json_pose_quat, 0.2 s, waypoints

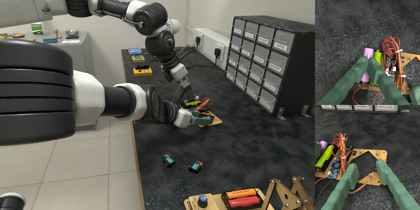R 850 121 24, 78 42 -45, 48 -88 0, 34. L 855 255 43, 51 9 -86, 19 -98 1, 0. Camera 592 -479 421, 16 86 -48, 98 -18 0
{"right": {"position": [0.850, 0.121, 0.024], "rotation": [0.128, -0.826, -0.210, -0.507], "gripper": 0.034}, "left": {"position": [0.855, 0.255, 0.043], "rotation": [0.023, -0.959, -0.092, -0.267], "gripper": 0.000}}

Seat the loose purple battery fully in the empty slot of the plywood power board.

{"right": {"position": [0.849, 0.121, 0.012], "rotation": [0.124, -0.830, -0.213, -0.500]}, "left": {"position": [0.857, 0.254, 0.043], "rotation": [0.022, -0.960, -0.092, -0.263]}}
